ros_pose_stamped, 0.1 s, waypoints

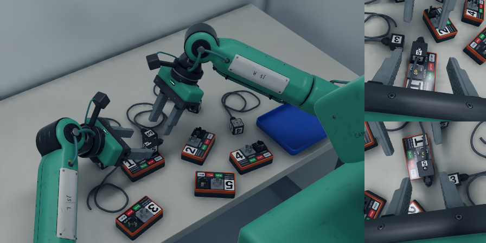R 645 -81 104, 2 48 -88, 100 -3 0, 41. L 636 -12 86, 1 -84 -55, -100 -1 -1, 67. Camera -92 432 959, 57 -45 -69, -59 -81 3
right_pose: {position: {x: 0.6447, y: -0.0810, z: 0.1036}, orientation: {x: -0.696, y: -0.674, z: -0.179, w: 0.171}}
right_gripper: {position: 0.0413}
left_pose: {position: {x: 0.6357, y: -0.0123, z: 0.0864}, orientation: {x: 0.624, y: -0.619, z: 0.341, w: 0.334}}
left_gripper: {position: 0.0665}

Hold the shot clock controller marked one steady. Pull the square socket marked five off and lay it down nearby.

right_pose: {position: {x: 0.6451, y: -0.0740, z: 0.0890}, orientation: {x: -0.687, y: -0.691, z: -0.161, w: 0.157}}
left_pose: {position: {x: 0.6356, y: -0.0206, z: 0.0712}, orientation: {x: 0.622, y: -0.629, z: 0.328, w: 0.331}}
